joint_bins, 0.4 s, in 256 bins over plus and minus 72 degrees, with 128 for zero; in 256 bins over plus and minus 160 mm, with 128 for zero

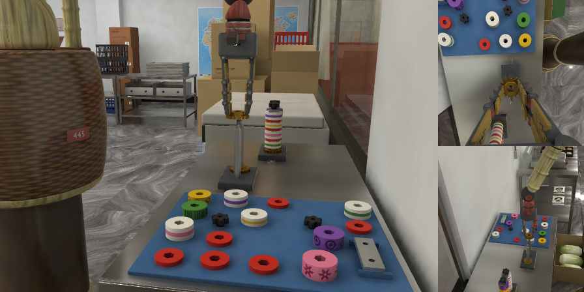R joints -36 19 39 95 0 27 -76, 449 304 212, 0 0 -100, -93 -37 0, 35. Torso joints 490. Base. Camera 935 -570 361, -51 82 -25, 85 53 0

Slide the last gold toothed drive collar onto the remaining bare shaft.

128 134 130 125 128 123 128 0 128 128 128 128
